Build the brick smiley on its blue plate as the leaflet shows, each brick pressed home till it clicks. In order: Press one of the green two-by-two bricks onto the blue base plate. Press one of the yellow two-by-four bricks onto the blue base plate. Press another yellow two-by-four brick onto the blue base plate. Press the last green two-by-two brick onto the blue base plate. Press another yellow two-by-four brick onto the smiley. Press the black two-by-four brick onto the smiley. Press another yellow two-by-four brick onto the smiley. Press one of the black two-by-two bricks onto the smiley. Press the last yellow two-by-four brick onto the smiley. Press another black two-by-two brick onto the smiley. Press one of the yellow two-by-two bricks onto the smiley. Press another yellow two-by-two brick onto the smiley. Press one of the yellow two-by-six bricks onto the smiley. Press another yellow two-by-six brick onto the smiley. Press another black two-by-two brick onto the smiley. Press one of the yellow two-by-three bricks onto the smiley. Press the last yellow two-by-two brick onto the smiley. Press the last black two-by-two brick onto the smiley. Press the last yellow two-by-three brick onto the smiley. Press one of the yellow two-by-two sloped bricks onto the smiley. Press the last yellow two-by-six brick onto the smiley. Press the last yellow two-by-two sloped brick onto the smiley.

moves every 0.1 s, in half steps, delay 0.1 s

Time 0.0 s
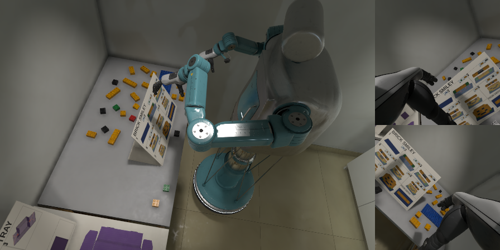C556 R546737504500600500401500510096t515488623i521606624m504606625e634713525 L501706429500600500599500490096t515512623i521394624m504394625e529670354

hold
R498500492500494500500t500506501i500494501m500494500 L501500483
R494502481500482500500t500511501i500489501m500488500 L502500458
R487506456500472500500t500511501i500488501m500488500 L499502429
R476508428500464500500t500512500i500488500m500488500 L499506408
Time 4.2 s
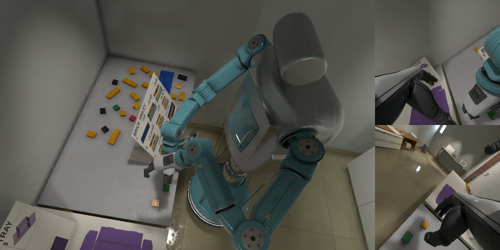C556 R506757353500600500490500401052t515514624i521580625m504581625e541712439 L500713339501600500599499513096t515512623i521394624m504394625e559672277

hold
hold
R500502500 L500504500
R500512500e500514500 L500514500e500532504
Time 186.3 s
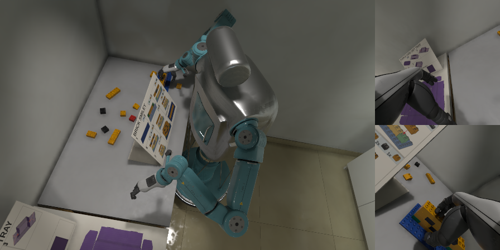C556 R496784524493600501401493513052t515513624i521580625m504581625e568687547 L485748332500600501594499535096t515512623i521394624m504394625e563723299

R493496503
R496492501500500498500
R494482499501502506500i500501499m500501500e500488498
R477478504503502509500i500499499m500500498e487486504
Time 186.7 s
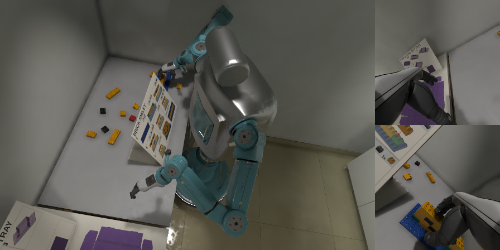C556 R495783524497600500401497514054t515513624i522582627m505581628e565684548 L485747332500600500593499535096t515512623i521394624m504394625e563723299

R449480513501502504500m500499498
R419488520500504500500
R403496522500506500500
R396504516500508500500i500499500
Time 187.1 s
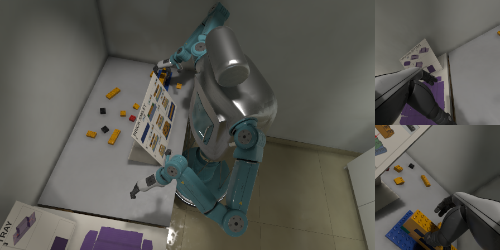C556 R485778526493600501401493516053t515513624i522581626m505581626e556681551 L485747332500600500593500535096t515512623i521394624m504394625e563723299

R395508510500508500500
R392510499500510498500
R394512494500514498500
R395516484500516498500
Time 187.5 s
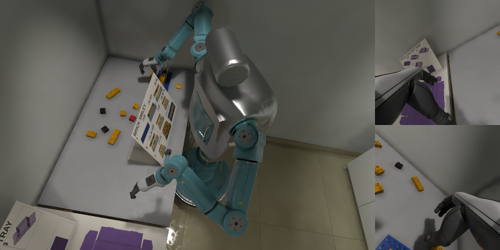C556 R463780529494600501403494522052t515513624i522580626m505581626e535685554 L485747332500600500594499535096t515512623i521394624m504394625e563723299

R396518478500518498500
R400518470500520498500
R403518461500522498500
R405518453500522498500
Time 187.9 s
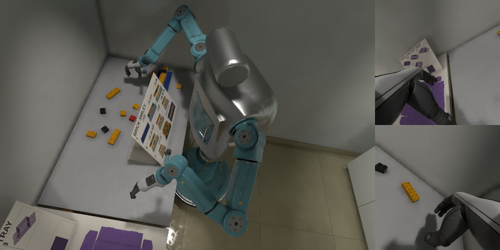C556 R441784524497600501406497534052t515513624i522580626m505581626e513692550 L485747332500600500593499535096t515512623i521394624m504394625e563723299

R408520447500524498500
R414520444498524498500e405528437
R423520444498522498500e414522432
R437520452500518500500e428520435
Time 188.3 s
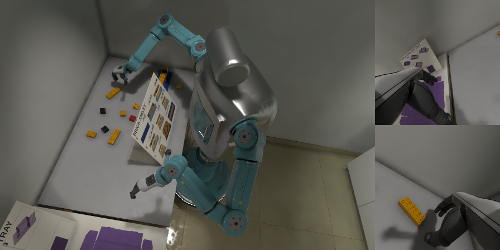C556 R422788513499600501413499550052t515513624i522580626m505581626e491699539 L484747332500600500593499535096t515512623i521394624m504394625e563723299

R456524464500514500500
R473518479500510500500
hold
R498502498
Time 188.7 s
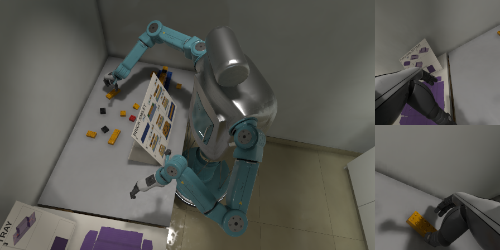C556 R412792505500600500419500559052t515513624i522580626m505581626e480703528 L484747332501600500594499535096t515512623i521394624m504394625e563723299

hold
hold
R500526500t500503501i500497500m500496500
R500550498t500505501i500495500m500494500
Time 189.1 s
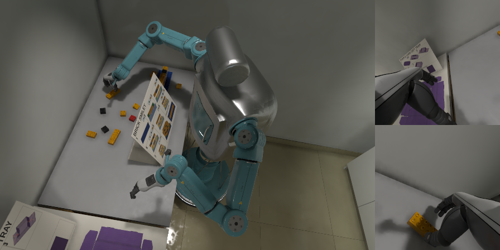C556 R412793505500600500420500560052t515513624i522580626m505581626e480703527 L485747332500600500594499535096t515512623i521394624m504394625e563723299

R500552498i500495500
R500536500t500504500i500494500m500494500
R502522500t500505500i500494500m500494500
R500512500t500505500i500494500m500494500
